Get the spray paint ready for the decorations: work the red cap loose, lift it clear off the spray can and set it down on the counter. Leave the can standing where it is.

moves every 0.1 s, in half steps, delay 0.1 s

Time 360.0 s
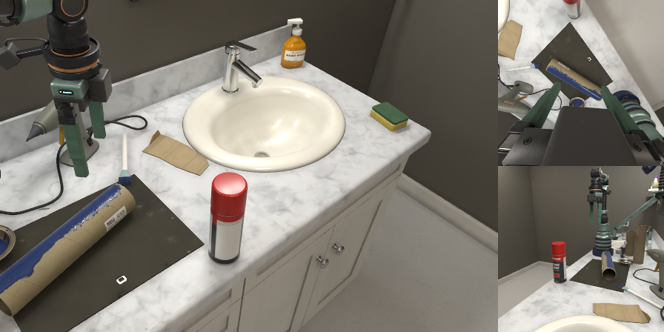C541 R445614383500600500498500400080

hold
R508502502
R521504503500502500500
R543508508500504500500
R566512515500506500500
R584516518500508500500
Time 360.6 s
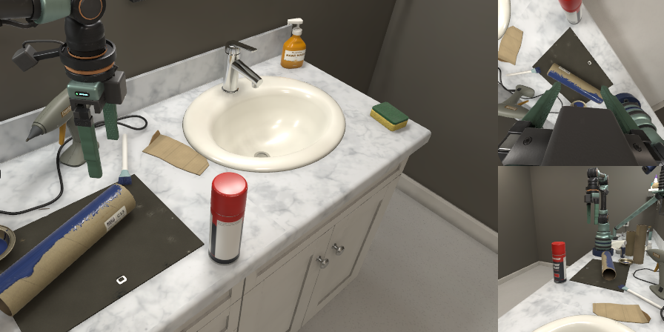C541 R451615384500600500496500400080

R594518519502508499500
R600518520502508499500
R600518520502510499500
R602520519502510499500
R603522521502508499500
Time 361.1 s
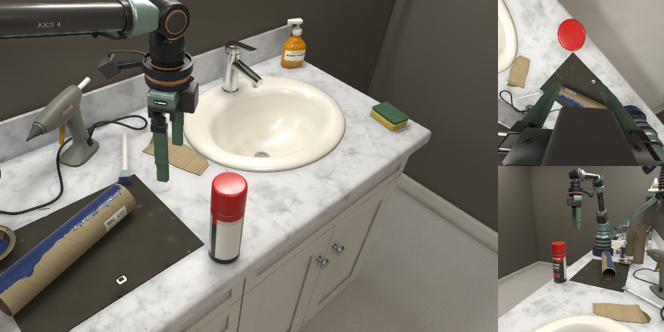C541 R477620389500600500487500401080

R593530520502508499500
R582538517502508499500
R560540512502508499500
R533534508
R515522505
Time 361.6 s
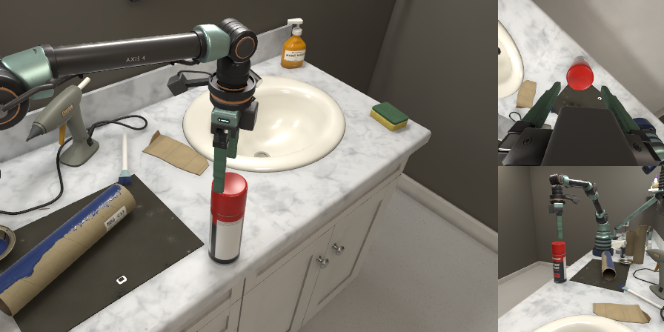C541 R497629393500600500481500402080

hold
hold
hold
R500502500
R503512498500502500500
R507524496500502500490
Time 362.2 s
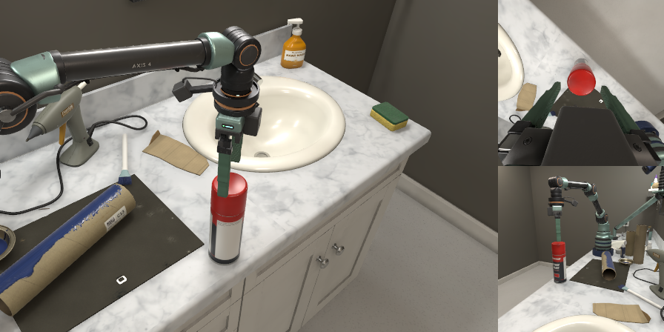C541 R498631393500600500480500402080

R505540497
R503550501500500500483
R500552500
R500544500
R500530500
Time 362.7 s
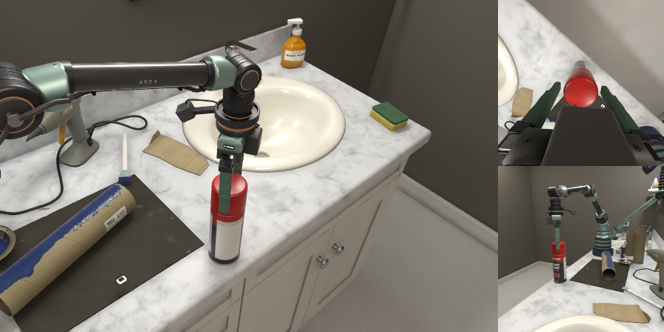C541 R499642393500600500480500402080

R500522500
R500518500
R498518501
R497518499
R497520499
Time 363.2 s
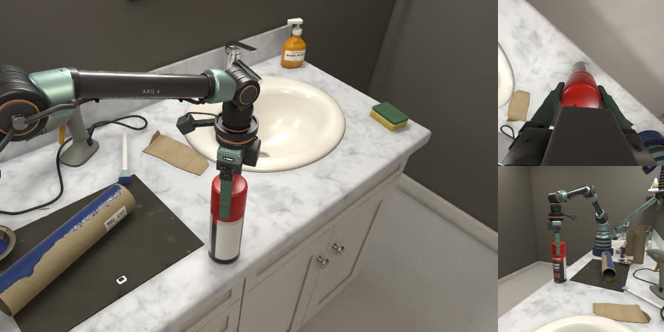C541 R499647393500600500480500402065

R496520498
R496524498
R496526498
R496526498500500500490
R496526498500500500490
R496526498500500500490
hold
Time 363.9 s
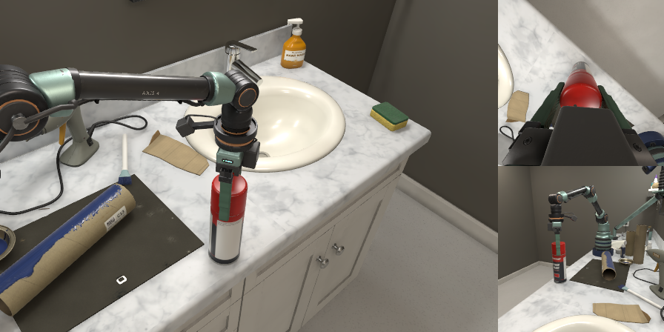C541 R499648393500600500480500402064

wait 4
R496520498
R497514499
R499506498
R500500500
R500494500
R500488500
R500490500
hold
hold
hold
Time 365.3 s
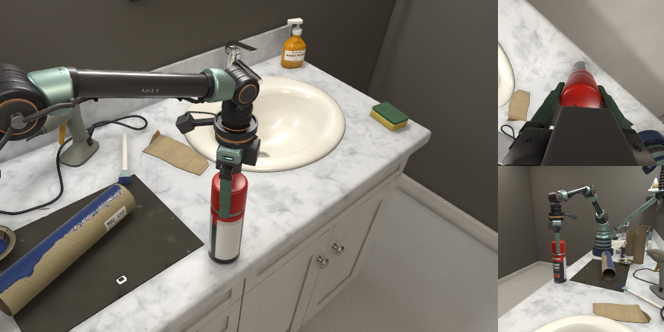C541 R499646393500600500480500402064

R500482500500500500506
R499462503
R492438514
R482430532
R467454561
R454486585
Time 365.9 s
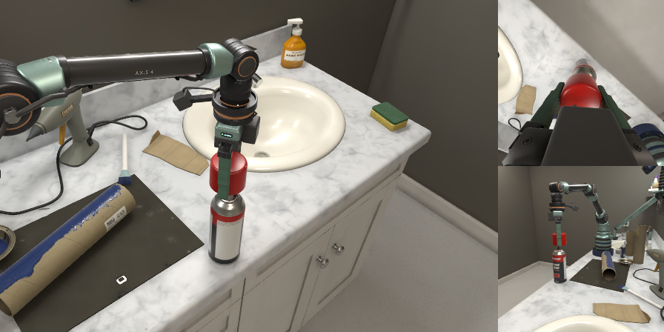C541 R498634396500600500480500402065

R449506596
R449516596
R454536588
R461556577
R470580561
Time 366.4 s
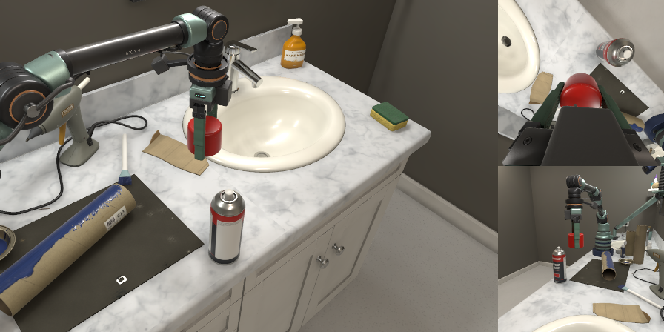C541 R485636419500600500480500402065

R481596541
R491606522
R495608510
R499608506
R501604502
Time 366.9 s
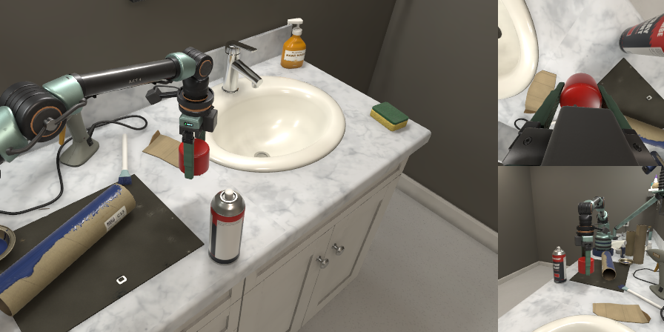C541 R479662429500600500480500402065

R502588499
R502566499
R501542502
R501524502
R500512500
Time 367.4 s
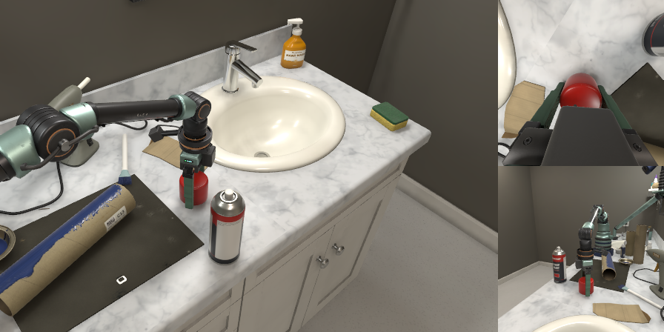C541 R479683429500600500480500402065

hold
hold
R500500500500500500513
hold
hold
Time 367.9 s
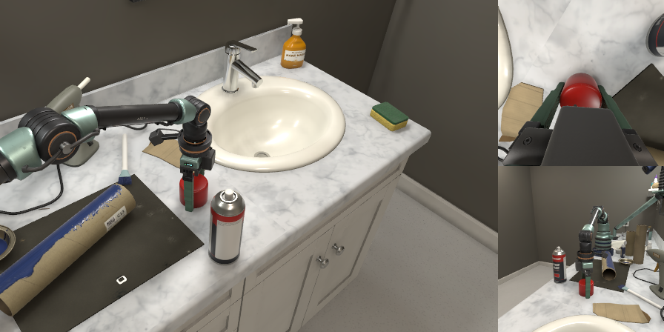C541 R479684429500600500480500402069

hold
R500498500
R500484500
R500466500
R500440500
R500420500
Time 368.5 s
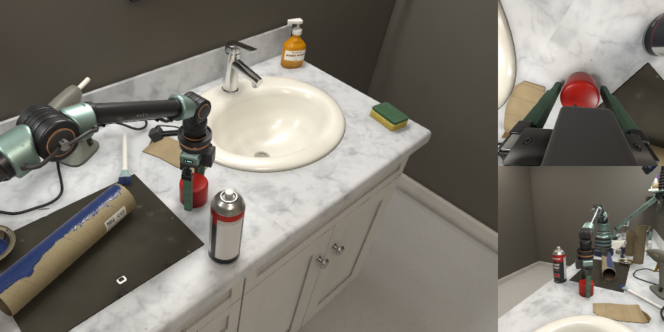C541 R479681429500600500480500402078

R499408498
R499412498
R500432500
R500456500
R500480500
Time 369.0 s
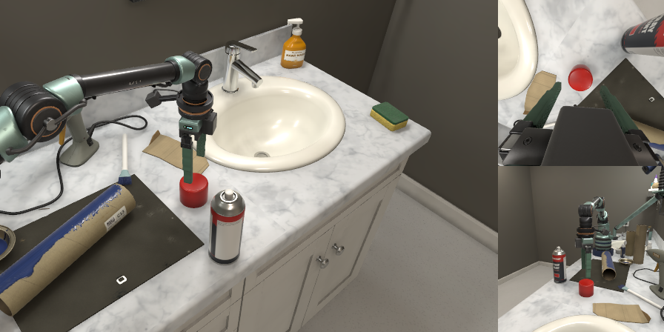C541 R479659430500600500480500402078

R500492500
hold
hold
hold
hold
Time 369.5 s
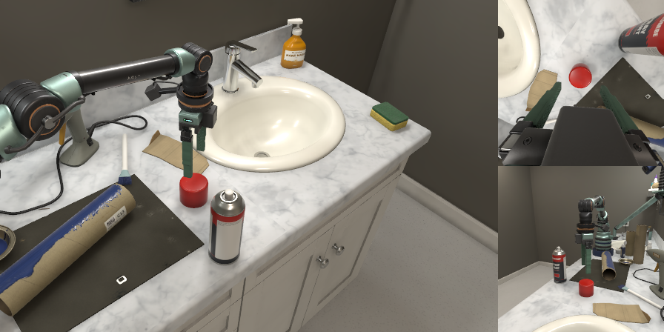C541 R479657429500600500480500402078

hold
hold
hold
hold
hold
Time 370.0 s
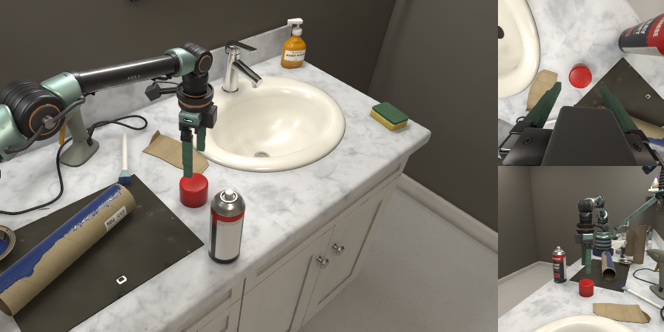C541 R479657429500600500480500402078

done
